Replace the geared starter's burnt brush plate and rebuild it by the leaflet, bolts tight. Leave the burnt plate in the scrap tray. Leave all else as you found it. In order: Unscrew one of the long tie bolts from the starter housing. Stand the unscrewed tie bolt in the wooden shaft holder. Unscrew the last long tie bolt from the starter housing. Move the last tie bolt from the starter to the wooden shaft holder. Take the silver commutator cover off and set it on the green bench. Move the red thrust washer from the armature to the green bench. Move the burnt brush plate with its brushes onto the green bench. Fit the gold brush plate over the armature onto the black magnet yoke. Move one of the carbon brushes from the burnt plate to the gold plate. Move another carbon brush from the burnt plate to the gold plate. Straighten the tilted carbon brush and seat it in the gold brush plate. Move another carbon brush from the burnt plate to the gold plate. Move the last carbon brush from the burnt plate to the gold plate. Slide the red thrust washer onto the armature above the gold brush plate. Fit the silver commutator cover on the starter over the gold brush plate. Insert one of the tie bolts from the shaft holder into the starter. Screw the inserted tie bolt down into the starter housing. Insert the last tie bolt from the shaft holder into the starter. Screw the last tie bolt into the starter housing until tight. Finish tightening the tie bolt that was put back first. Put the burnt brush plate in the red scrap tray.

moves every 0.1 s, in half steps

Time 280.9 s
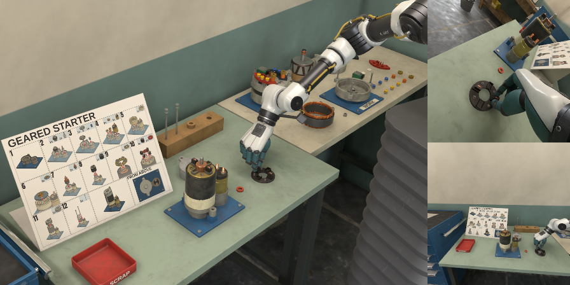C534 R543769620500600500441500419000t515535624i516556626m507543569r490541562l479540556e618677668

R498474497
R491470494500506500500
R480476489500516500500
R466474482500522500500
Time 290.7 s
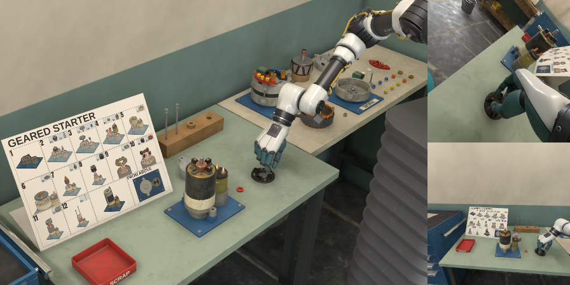C534 R554765613500600500441500420010t515529624i515565626m507543574r490541566l479539560e623673671

hold
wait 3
R498498497
hold
hold
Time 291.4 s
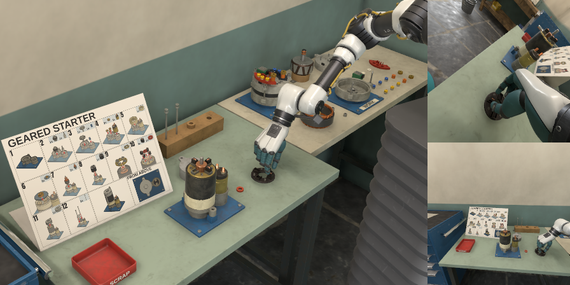C534 R554765613500600500441500420010t515529624i515565626m507543574r490541566l479539560e623674671

hold
R499506498
R499514498
R499516498500502500500
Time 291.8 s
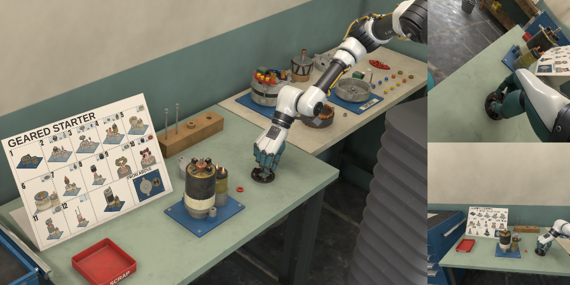C534 R554767613500600500440500420010t515529624i515565626m507543574r490541566l479539560e624676670

R501514497
R499510496
R501508497
hold
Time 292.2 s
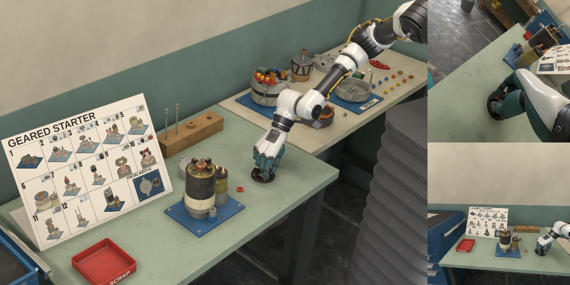C534 R554769613500600500440500420010t515529624i515565626m507543574r490541566l479539560e626680668

hold
hold
Rt500504500i500494500
hold
Rt500504500i500494500
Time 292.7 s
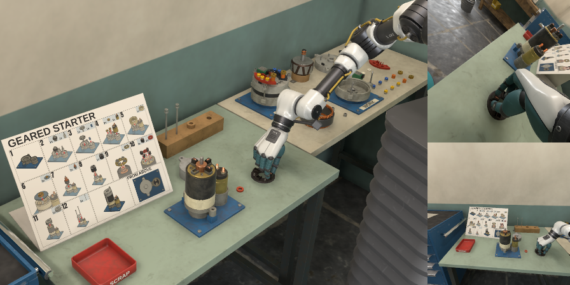C534 R554769613500600500440500420004t515533624i515560626m507543574r490541566l479539560e626680668

Rt500504500i501494500
Rt500504500i501494500
Rt500504500i501494500
Rt500502499i500496498
